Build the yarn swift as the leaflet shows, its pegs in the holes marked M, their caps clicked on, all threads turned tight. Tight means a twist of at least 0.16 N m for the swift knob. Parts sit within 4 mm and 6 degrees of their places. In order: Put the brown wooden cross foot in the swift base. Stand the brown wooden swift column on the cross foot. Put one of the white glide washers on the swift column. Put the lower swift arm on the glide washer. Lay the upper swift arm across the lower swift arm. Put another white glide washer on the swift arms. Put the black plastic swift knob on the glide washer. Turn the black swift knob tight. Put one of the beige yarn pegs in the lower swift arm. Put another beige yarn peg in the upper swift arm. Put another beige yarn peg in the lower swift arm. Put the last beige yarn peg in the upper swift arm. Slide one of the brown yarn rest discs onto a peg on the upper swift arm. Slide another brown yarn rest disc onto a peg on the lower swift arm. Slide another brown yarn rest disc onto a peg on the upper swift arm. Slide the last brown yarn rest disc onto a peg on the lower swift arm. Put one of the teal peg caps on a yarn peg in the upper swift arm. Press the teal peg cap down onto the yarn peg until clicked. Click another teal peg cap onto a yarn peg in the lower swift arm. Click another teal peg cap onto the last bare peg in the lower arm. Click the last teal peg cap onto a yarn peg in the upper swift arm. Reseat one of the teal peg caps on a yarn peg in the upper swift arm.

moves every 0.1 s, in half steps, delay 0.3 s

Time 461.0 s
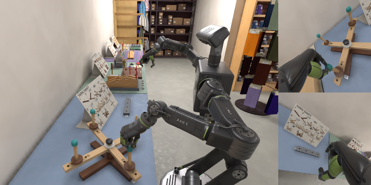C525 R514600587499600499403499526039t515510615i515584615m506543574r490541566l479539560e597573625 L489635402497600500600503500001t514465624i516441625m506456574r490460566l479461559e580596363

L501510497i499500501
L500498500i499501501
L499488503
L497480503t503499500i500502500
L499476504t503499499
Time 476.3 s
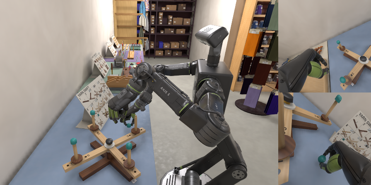C525 R484667497499600500400499500012t515528624i515566626m506544566r490541559l478541554e536599568 L481601394500600500592500540000t515465625i516442626m506457574r490460566l479461560e561587366

R515404463499472498500t501510498m500500497 L529496442498480501500e525518498
R519424445500456500500i501490497r500501498 L520496459498486501500e518508496
R523438433500448500500t500508498i501492498m500501499 L512498479e510502499
R525446432500448500500t500505499i501495499 Le501506502
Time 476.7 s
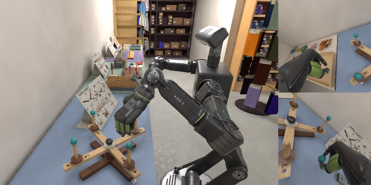C525 R485644493500600500401500489012t515528624i515565626m506544564r490542557l478541552e535586568 L489601376500600501582500557000t515465625i516442626m506457574r490460566l479461560e569592364

R525444430498448501500m500500502r500500501l501499501
R524448435498450501500r500499502
R522454442500456500500m500499503l501499502
R517464452500462500500
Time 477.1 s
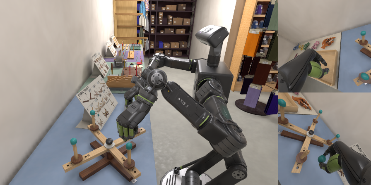C525 R490632478500600500412500452012t515528625i515566626m507545564r490543557l478541552e535580563 L490601373499600500580500560000t515465625i516442626m506457574r490460566l479461560e570593364

R513488470498476501500
R508508487498488501500
R504510499
R503504501
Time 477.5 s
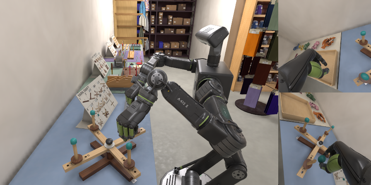C525 R493625467500600500428500430012t515528625i515566626m507544566r490542559l479540553e534579557 L490601373500600500580500560000t515465625i516442626m506457574r490460566l479461560e570593364

hold
hold
hold
L503496501
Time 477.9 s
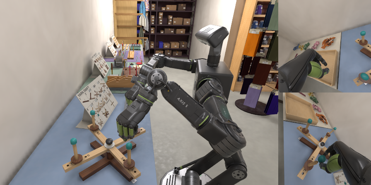C525 R493627466500600500430500429012t515528625i515566626m507544566r490542559l479540553e534580557 L490601374500600500580500559000t515465625i516442626m506457574r490460566l479461560e570593364

hold
L503494503
hold
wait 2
R506508506499500498500
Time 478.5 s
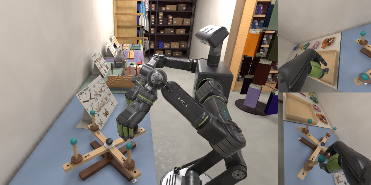C525 R493627466500600500429500429012t515528625i515566626m507544566r490542559l479540553e534580557 L490601374500600500580500559000t515465625i516442626m506457574r490460566l479461560e570593364

R508520510497500497500
R508524510
R504522507
R503518501
R503518501
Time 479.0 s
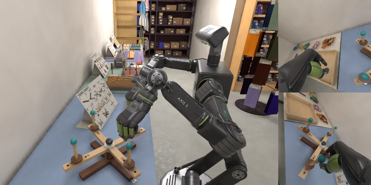C525 R494631468501600499429500429012t515528625i515566626m507544566r490542559l479540553e534582559 L490601374500600500580500559000t515465625i516442626m506457574r490460566l479461560e570593364

R504518501
R504516501
R503510501
hold
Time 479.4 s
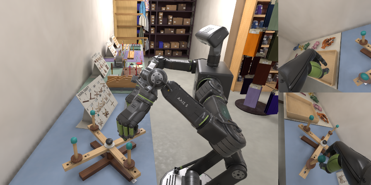C525 R494635468501600499429500429012t515528625i515566626m507544566r490542559l479540553e533585559 L490601374500600500580500559000t515465625i516442626m506457574r490460566l479461560e570593364

hold
hold
hold
Rt500504499i500496499r500500501
